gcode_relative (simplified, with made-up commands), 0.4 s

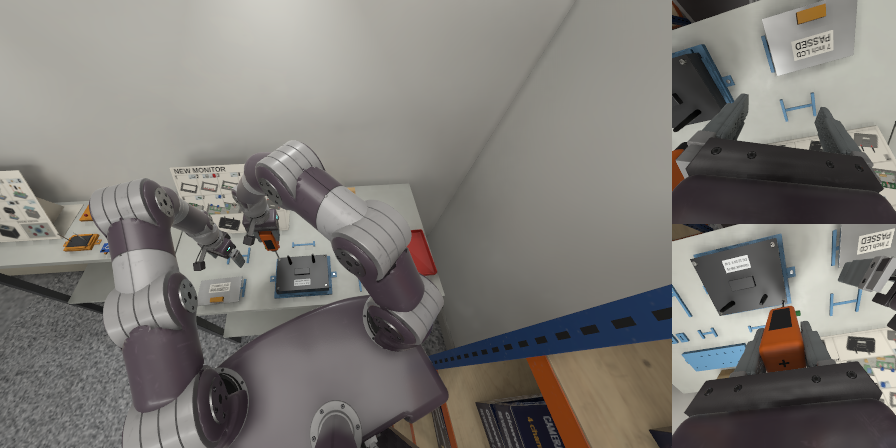R 468 6 228, 1 -1 -100, 34 94 0, 46. L 497 164 145, 1 -1 -100, 70 71 0, 94. Base. Camera 5 -28 926, 50 -23 -84, -41 -91 0

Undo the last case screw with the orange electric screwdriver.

T1 G91 G1 X0.0 Y0.0 Z0.0 A0.0 B0.0 C0.0 S36.0
